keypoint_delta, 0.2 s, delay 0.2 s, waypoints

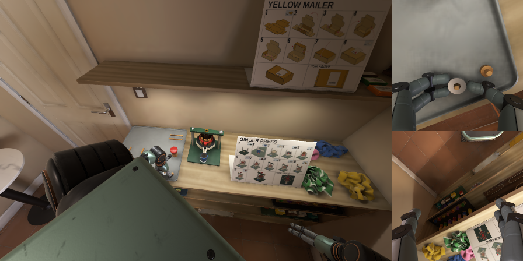R 447 669 19, 17 97 19, -75 0 66, 126, tips 0 -75 146, 12 74 147, -12 74 147. L -203 840 376, 0 100 0, 81 0 -59, 25, tips 0 23 129, 12 -20 130, -12 -20 131. Base. Head 41 48. Camera 1705, 0 74 67, 100 0 0

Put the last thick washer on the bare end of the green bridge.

R500500500 L500500500494500503505499496t500499499i500501500m500503500 B500500500 E499500
